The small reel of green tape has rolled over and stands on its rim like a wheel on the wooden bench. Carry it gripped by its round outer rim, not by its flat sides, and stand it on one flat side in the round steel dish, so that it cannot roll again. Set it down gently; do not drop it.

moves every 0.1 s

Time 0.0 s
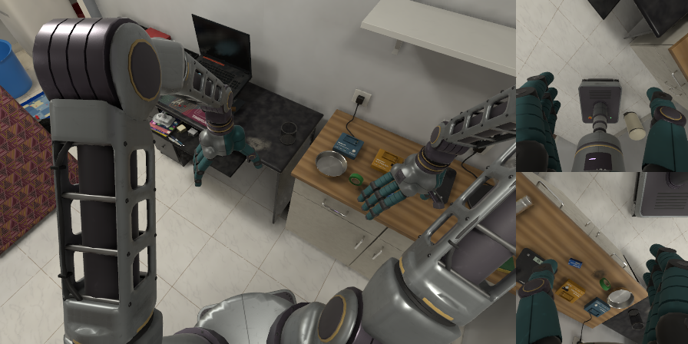C557 R628726368500600499402500481202t500381732i537616735m500616735r463616735e604547308 L471719399500600500598500520202t500620732i537383734m500383734r463383734e453553321

R499498499t500501500i500504499m500498500r500498500 L499498499
Rt500492495i500514494m500497500r500497500
Rt500513505m500491503r500486505
Rt500521508m500490503r500486504
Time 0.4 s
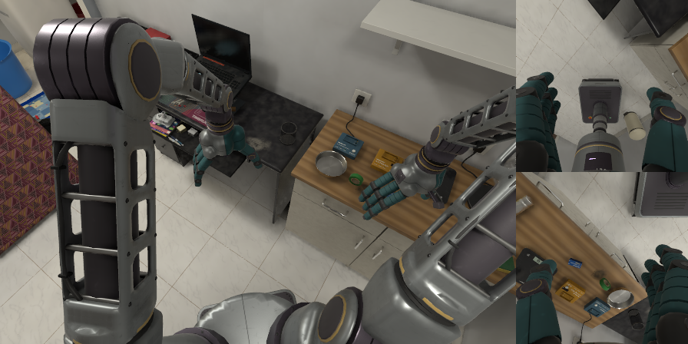C557 R628726368500600499402500481202t500379731i537627731m500613735r463612736e604547308 L471719399500600500598500520202t500620732i537383734m500383734r463383734e453553321

Rt500521508m500490502r500485504
Rt500522507m500494501r500485503
Rt500522506m500495501r500485503
Rt500522505m500495501r500485503
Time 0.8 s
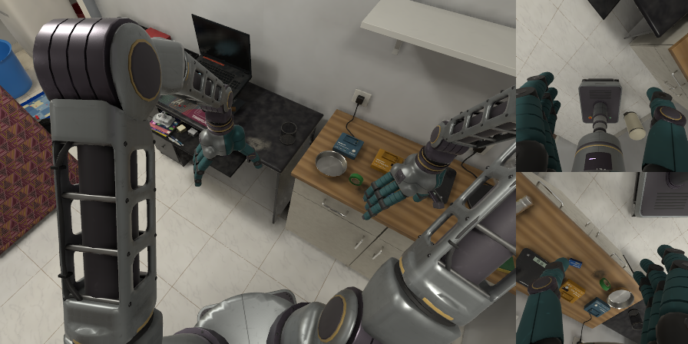C557 R628726368500600499402500481168t500406741i537630729m500603738r463593741e604547308 L471719399500600500598500520202t500620732i537383734m500383734r463383734e453553321

Rt500522504m500495500r500485502
Rt500516502m500496500r500485502
Rt500512501m500496500r500485501
Rt500509500m500496500r500485501
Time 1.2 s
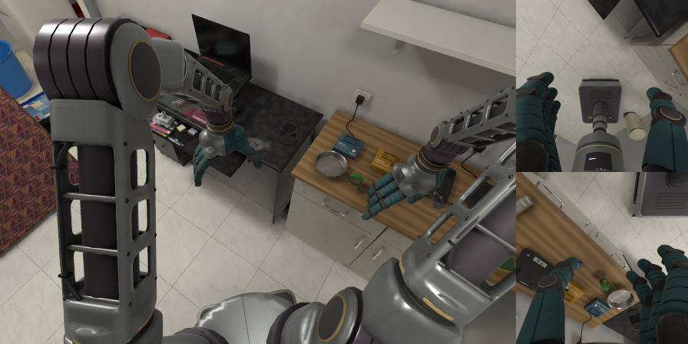C557 R628726368500600499402500480140t500428744i537630729m500596738r463572743e604547308 L471719399500600500598500520202t500620732i537383734m500383734r463383734e453553321

Rt500508500m500496500r500485500
Rt500507500m500496500r500485500
Rt500507500m500496500r500485500
Rt500506499m500496500r500485499
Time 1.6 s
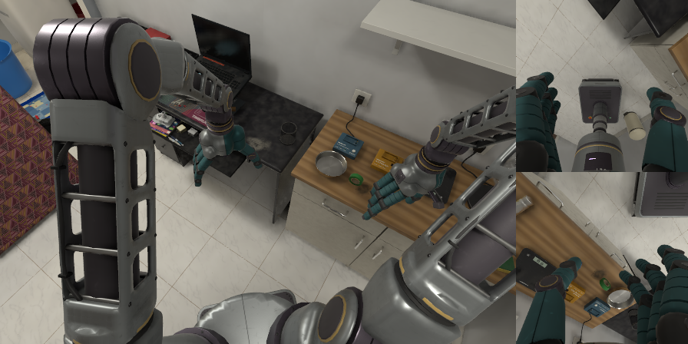C557 R628726368500600499402500481127t500436744i537630729m500592738r463554743e604547308 L471719399500600500598500520202t500620732i537383734m500383734r463383734e453553321

R499497498t500505499m500496500r500485499
R499496497t500504499m500496500r500486498
Rt500505499m500496500r500486498
Rt500506498m500496499r500486497
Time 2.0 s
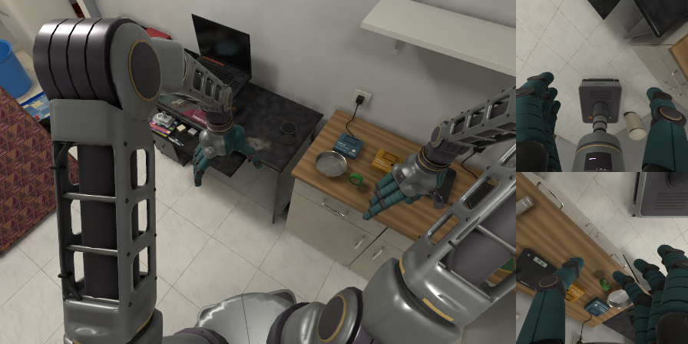C557 R628726368500600499402500480117t500442743i537630729m500587738r463537741e604547308 L471719399500600500598500520202t500620732i537383734m500383734r463383734e453553321

Rt500506498m500496499r500486497
Rt500507498m500496499r500486496
R499498499500501500500t500508498m500496499r500486496
R498499500502506499500t500508497m500496499r500486496
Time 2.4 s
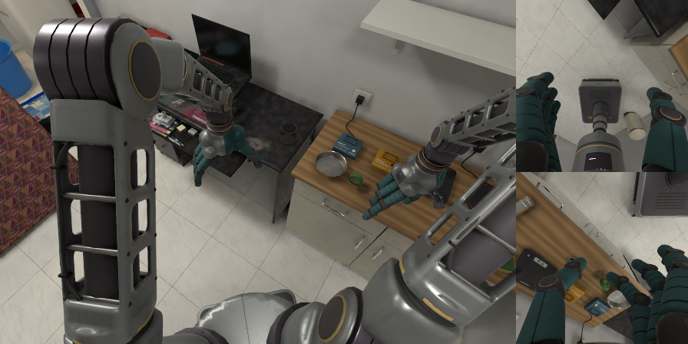C557 R627726368500600499402500481105t500449741i537630729m500582737r463522737e604547308 L471719399500600500598500520202t500620732i537383734m500383734r463383734e453553321

R498499502503513499500t500508497m500496499r500487495
R497500504505521499500t500508497m500495499r500487495
R497501506507528499500t500509496m500495499r500487494
R496503506508532500500t500508496m500495499r500487494
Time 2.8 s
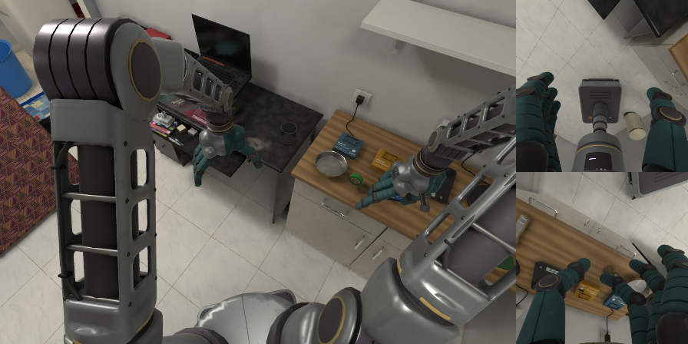C557 R627727370502600506400502509090t500458737i537630729m500576736r463506731e601546308 L471719399500600500598500520202t500620732i537383734m500383734r463383734e453553321

R495503506508533501500t500508496m500496499r500487494
R494503507508532501500t500508496r500488493
R493504508508531502500r500488493
R492505508509531503500r500489493
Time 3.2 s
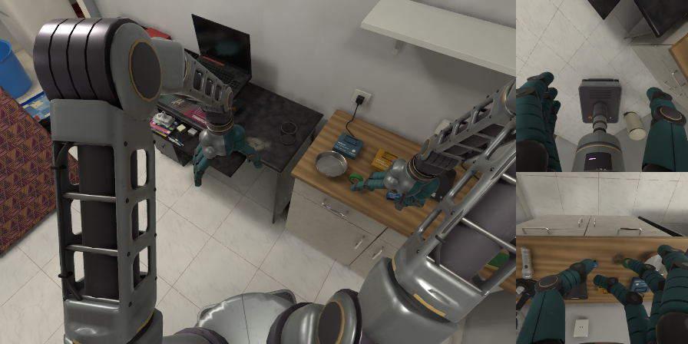C557 R625729374506599516415496553077t500468733i537630729m500573735r463491723e597545311 L471719399500600500598500520202t500620732i537383734m500383734r463383734e453553321

R493506508509531504500r500492494
R492506509509531504500r500494495
R492506510510531505500r500496496
R490506510510530506500r500497496
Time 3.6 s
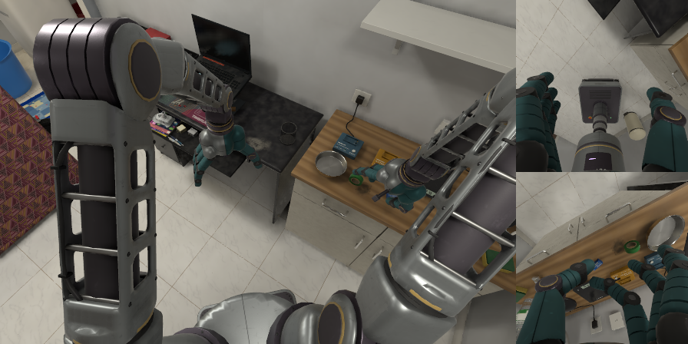C557 R622733379510596526454481587075t500469732i537630729m500573735r463482716e595546315 L471719399500600500598500520202t500620732i537383734m500383734r463383734e453553320

R491507510510530507500r500498496
R491506511511530508500r500498496
R490507512512529509500r500498496
R491507513512528510500r500498496
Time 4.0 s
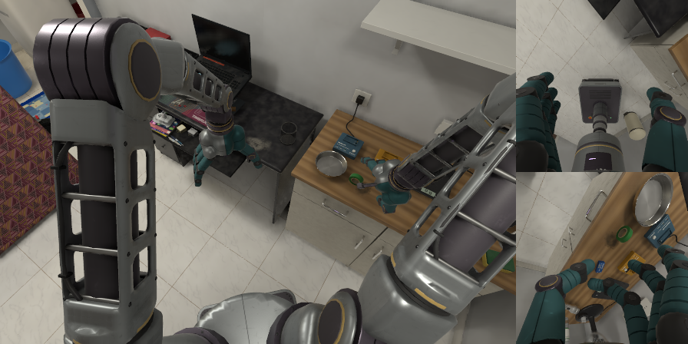C557 R619736384514592536497464593075t500469732i537630729m500573735r463479711e599549317 L471719399500600500598500520202t500620732i537383734m500383734r463383734e453553320

R490507513512528511500r500498496
R490506515512528512500r500498496e532520497
R490506515513528512500r500498496
R491506515514527513500r500498496
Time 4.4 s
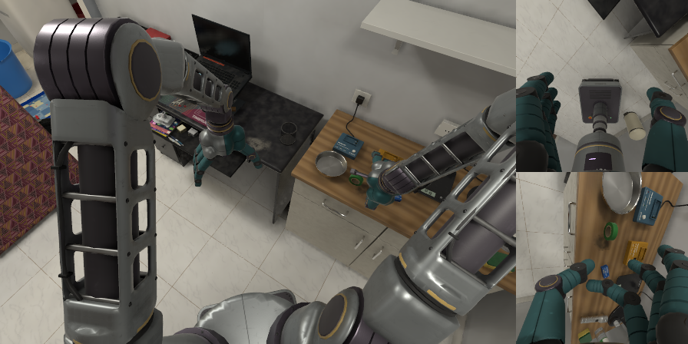C557 R616740391517588544541453578075t500469732i537630729m500573735r463477706e608556317 L471719399500600500598500520202t500620732i537383734m500383734r463383734e453553321

R491506515514527514500r500498496
R492506516514526515500r500498496
R492506517515526515500r500498496
R493506516515525515500r500498496
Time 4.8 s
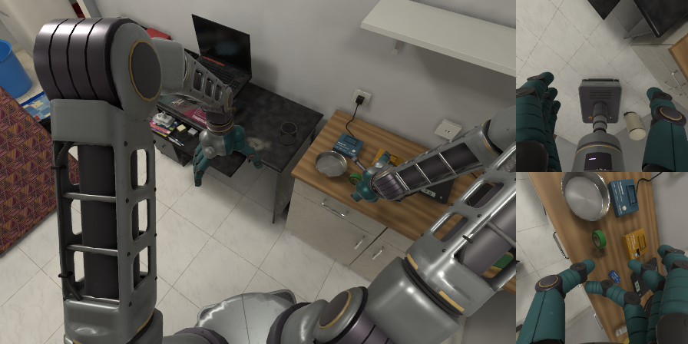C557 R614743397520584551572452550075t500469732i537630729m500573735r463475702e619566318 L471719399500600500598500520202t500620732i537383734m500383734r463383734e453553321

R493506515515525516500r500498496
R495505515516524517500r500499496
R495505514516524517500r500499496e536542492
R496504514516523518500r500499496
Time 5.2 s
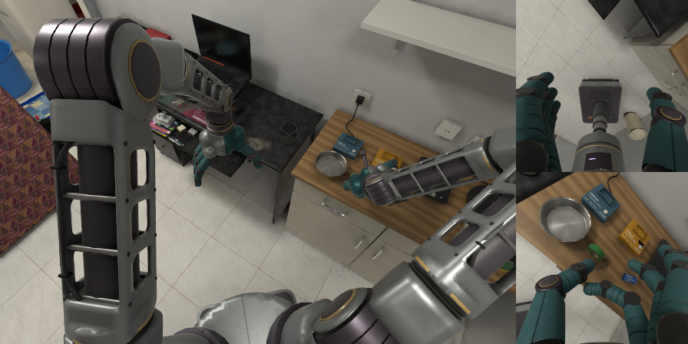C557 R611746404523577560595468505075t500469732i537630729m500573735r463473696e630579317 L471719399500600500598500520202t500620732i537383734m500383734r463383734e453553321

R496504514516523518500r500499496
R498504513517522519500r500499496
R498504512517522519500r500499496
R500504510517522520500r500499496
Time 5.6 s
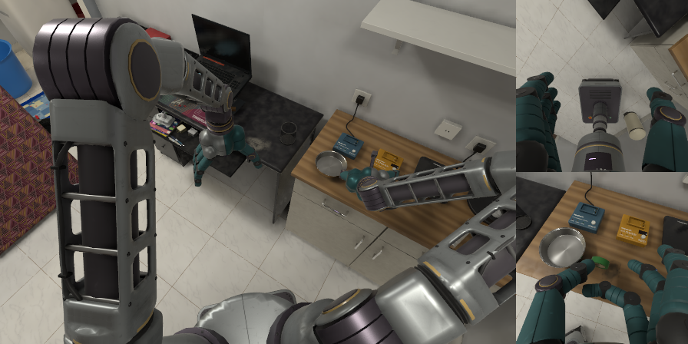C557 R611748409525571566596492473075t500469732i537630729m500573735r463471692e642596313 L471719399500600500598500520202t500620732i537383734m500383734r463383734e453553320

R499504510517520520500r500499496
R500503507516518518500r500499496
R501502505515515516500r500499496e523552478
R500501504512511512500r500499496e518543481
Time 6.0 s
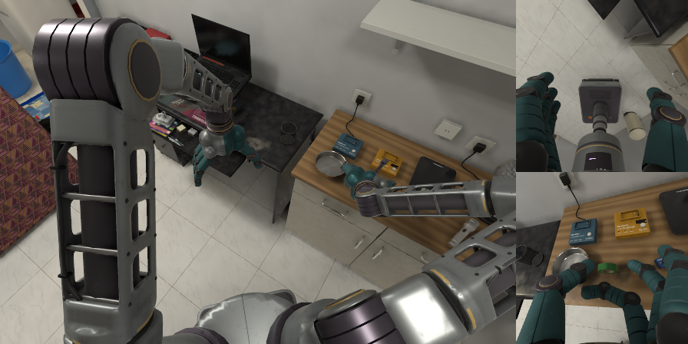C557 R611750413526563573582524449075t500469732i537630729m500573735r463470687e651614306 L471719399500600500598500520202t500620732i537383734m500383734r463383734e453553320

R500501502509507509500r500499496e513534484
R499500501505503504500r500499497
R500499499503501501500r500500498
R499498499
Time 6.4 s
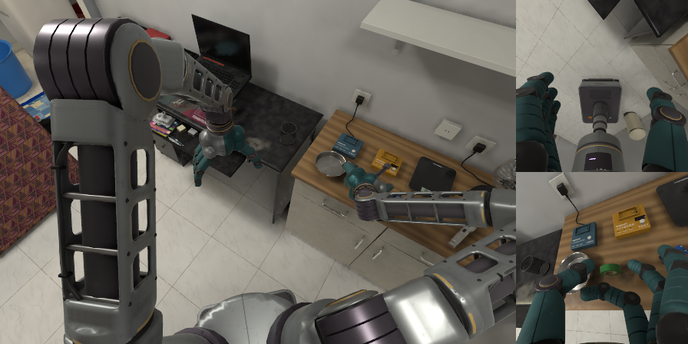C557 R611751414527560575576535445075t500469732i537630729m500573735r463469683e655622302 L471719399500600500598500520202t500620732i537383734m500383734r463383734e453553321

hold
hold
R497506500500499499500
R495514502499499499500
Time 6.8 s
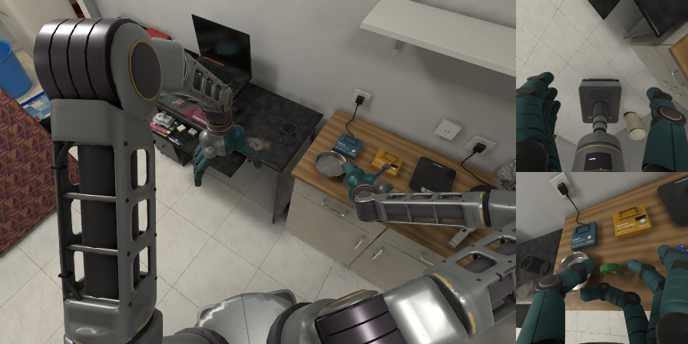C557 R611753414527560576577535446075t500469732i537630729m500573735r463470682e655624302 L471719399500600500598500520202t500620732i537383734m500383734r463383734e453553321

R494521503499499499500
R493522503
R493522502
R493518502
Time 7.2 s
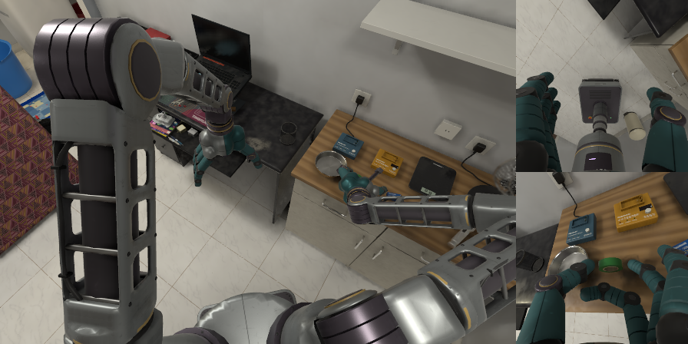C557 R609761416527560576577534446075t500469732i537630729m500573735r463470682e654633306 L471719399500600500598500520202t500620732i537383734m500383734r463383734e453553321

R495514501
R497509500
hold
R499499499
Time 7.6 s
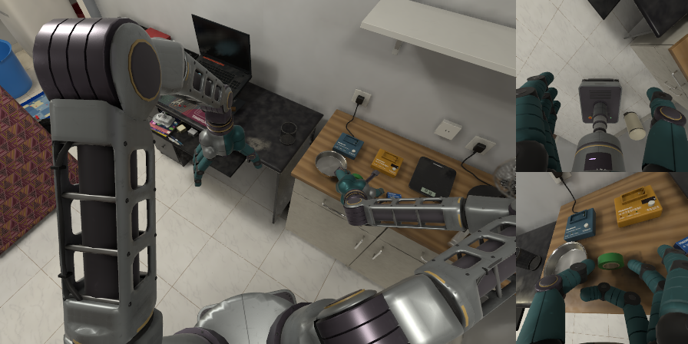C557 R607766416527560576577534446075t500469732i537630729m500573735r463470682e653638307 L471719399500600500598500520202t500620732i537383734m500383734r463383734e453553320

hold
hold
Rt500503501m500494500
hold
Rt500503501m500494500
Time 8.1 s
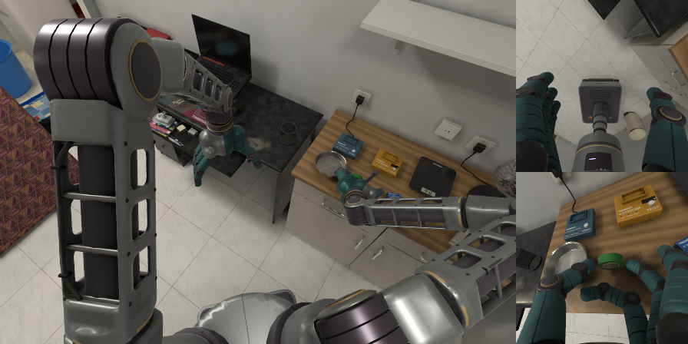C557 R607766416527560575577534446068t500471733i537630729m500568735r463470682e653638307 L471719399500600500598500520202t500620732i537383734m500383734r463383734e453553321

Rt500503501m500494500
Rt500504501m500494500
Rt500504500m500494500
Rt500506500m500494500
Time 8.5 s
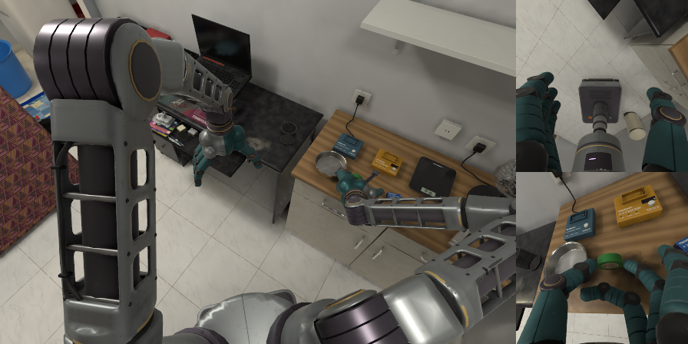C557 R607766416527560575577534446059t500475734i537630729m500562735r463470682e653638307 L471719399500600500598500520202t500620732i537383734m500383734r463383734e453553321

Rt500506499m500494500
Rt500506499m500494500
Rt500508498
Rt500508498
Rt500509497
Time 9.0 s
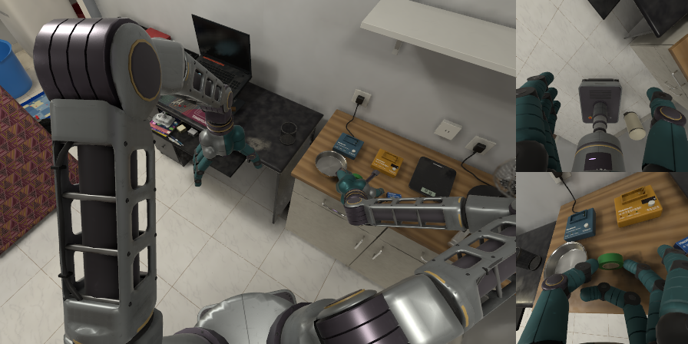C557 R607766416526560575577534446055t500478734i537630729m500562735r463470682e653638307 L471719399500600500598500520202t500620732i537383734m500383734r463383734e453553321

Rt500510496
R499492500500501501500t500510496
R499482500500502504500
R499472503500504510500e505477488
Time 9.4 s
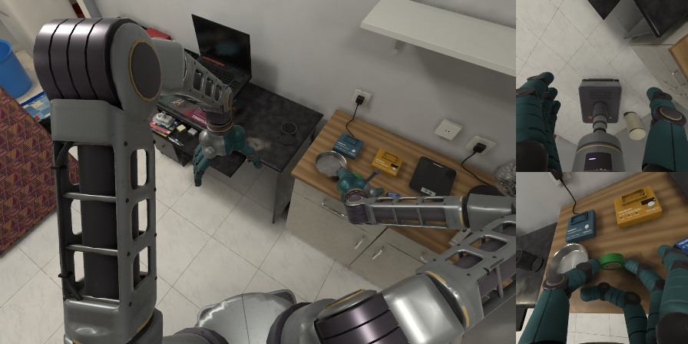C557 R607763417526560575576536445055t500482732i537630729m500565735r463470682e653635307 L471719399500600500598500520202t500620732i537383734m500383734r463383734e453553320

R498469504500506517500e507474481
R498469507499509522500e507473479
R496469510499511526500e506474479 L500498499
R494473513498512528500
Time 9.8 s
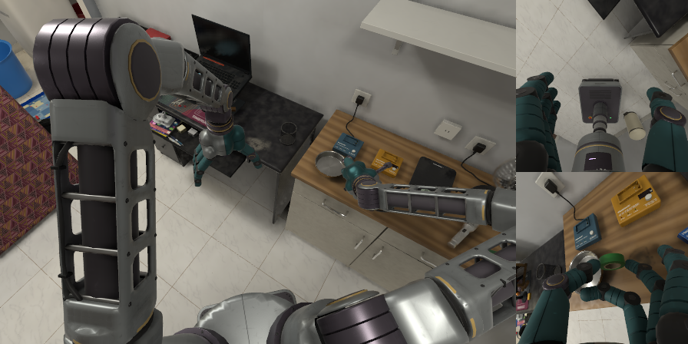C557 R606754419519567572559551437055t500482732i537630729m500565735r463470682e656624299 L471719399500600500598500520202t500620732i537383734m500383734r463383734e453553321

R493475515497513528500
R492478517496514528500 L499498499
R489482518495514528500
R489487518494515527500
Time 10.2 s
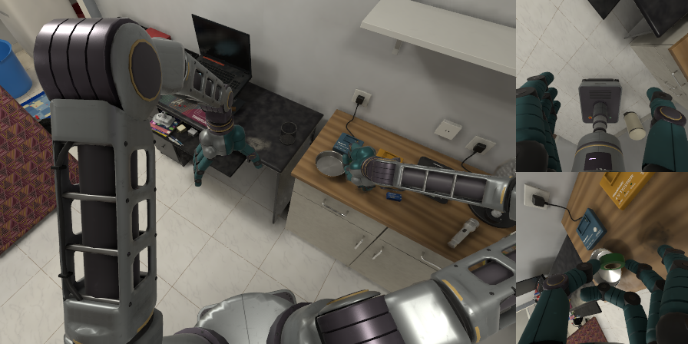C557 R602745426502576565515564424055t500482732i537630729m500565735r463470682e655614297 L471719399500600500598500520202t500620732i537383734m500383734r463383734e453553321

R489491519493515526500
R490494518492515524500e488487521
R490498516492514521500e485484525
R491501513491513519500e483483527
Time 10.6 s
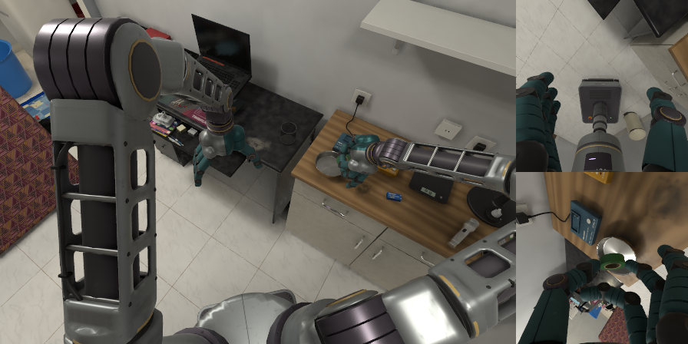C557 R598744433488581557477553419055t500482732i537630729m500565735r463470682e651608303 L471719399500600500598500520202t500620732i537383734m500383734r463383734e453553320

R492502513491513518500e490500521
R494504512491513517500e502525509
R494508510490513517500e508541504
R494512509488515518500e507549506
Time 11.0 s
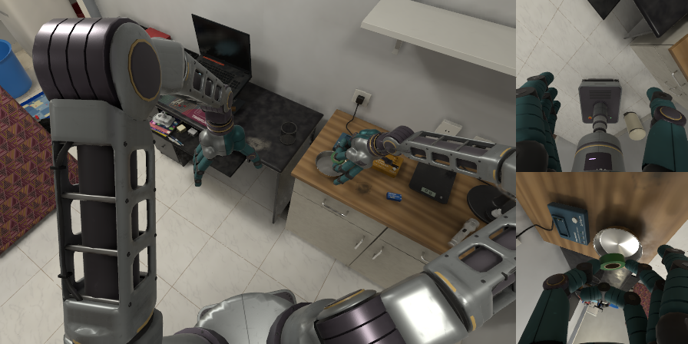C557 R595746438477584549450533420055t500482732i537630729m500565735r463470682e651614308 L471719398500600500598500520202t500620732i537383734m500383734r463383734e453553320

R492514510487516519500
R493516507488515517500
R495517505490512513500
R497517503494509508500
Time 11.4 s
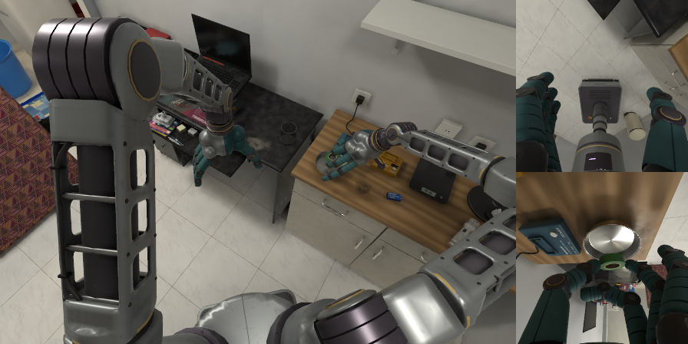C557 R592752441466585540431506428055t500482732i537630729m500565735r463470682e651630310 L471719398500600500598500520202t500620732i537383734m500383734r463383734e453553320

R498515501497505504500
R499508499
hold
hold
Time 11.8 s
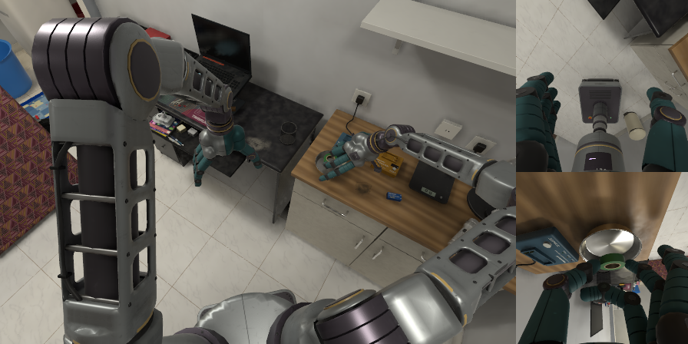C557 R592758442463585538426499432055t500482732i537630729m500565735r463470682e651635312 L471718398500600500598500520202t500620732i537383734m500383734r463383734e453553320

hold
R500498499500500500500
R500500500
R499502500
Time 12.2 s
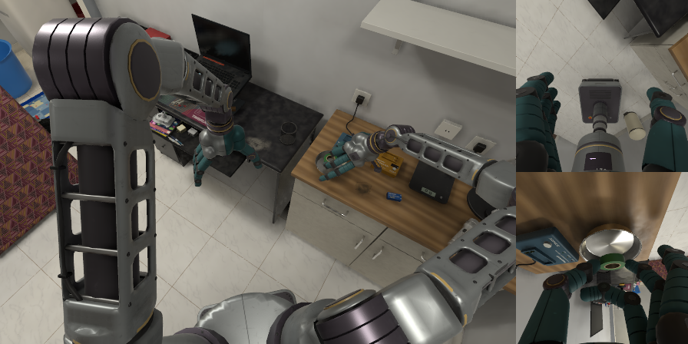C557 R592758442464585538426499432055t500482732i537630729m500565735r463470682e651635312 L471719398500600500598500520202t500620732i537383734m500383734r463383734e453553320

R498503500
R498503499
R499503499
R499504499
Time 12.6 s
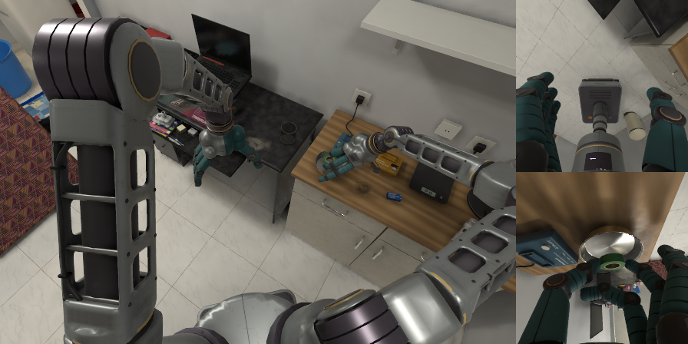C557 R591760442463585538426499432055t500482732i537630729m500565735r463470682e650636313 L471719398500600500598500520202t500620732i537383734m500383734r463383734e453553320

R499504500500501500500
R499503500
R499503500
R498503500
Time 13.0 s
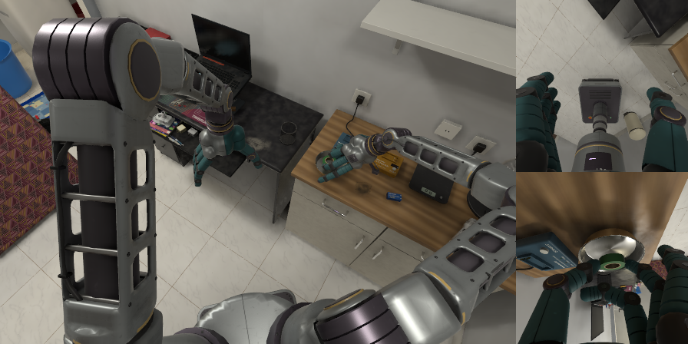C557 R591763443464585538426498433055t500482732i537630729m500565735r463470682e650638313 L471719398500600500598500520202t500620732i537383734m500383734r463383734e453553320

R498503500
R498502500
R499503500
R498503500
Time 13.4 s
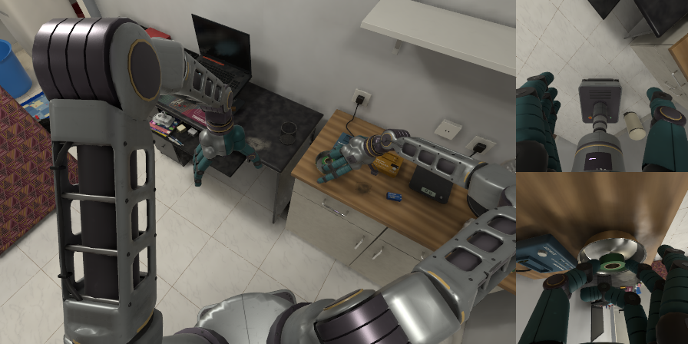C557 R591765443464585538426498433055t500482732i537630729m500565735r463470682e649639314 L471719398500600500598500520202t500620732i537383734m500383734r463383734e453553320

R498504500
R498503500
R499503500
R499502499
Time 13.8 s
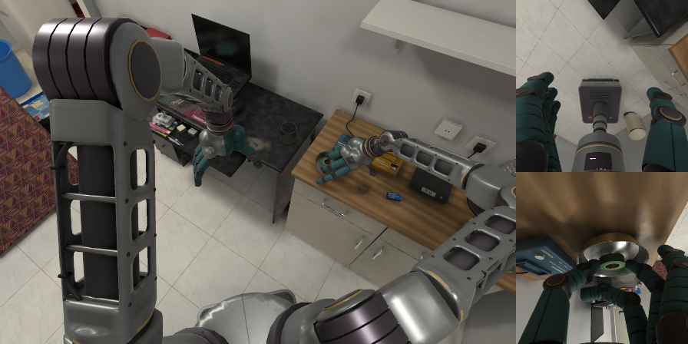C557 R590767444464585538426498433055t500482732i537630729m500565735r463470682e649641315 L471719398500600500598500520202t500620732i537383734m500383734r463383734e453553320

R499503499
R499503500
R499498499
Rt500504499
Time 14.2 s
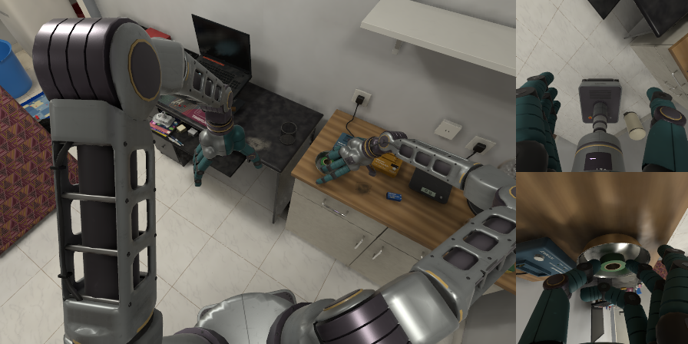C557 R590768444464585538426499433054t500483731i537630729m500566735r463470682e649642316 L471718399500600500598500520202t500620732i537383734m500383734r463383734e453553321

hold
hold
hold
hold
R499498500t500496500m500503500
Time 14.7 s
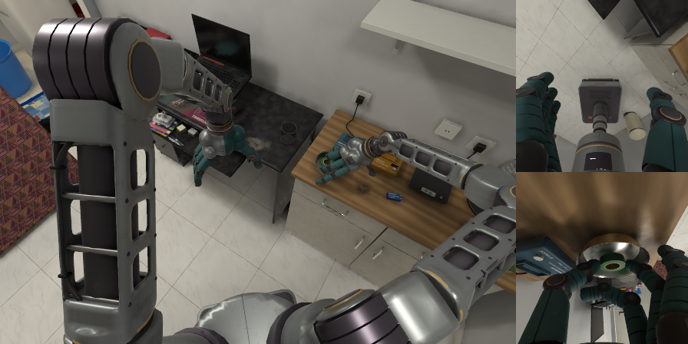C557 R590768444464585538426499433055t500482732i537630729m500566735r463470682e649641315 L471719398500600500598500520202t500620732i537383734m500383734r463383734e453553320

Rt500497499m500506500
Rm500506500
Rt500497499
Rt500498500m500499500
Rt500499501m500497500
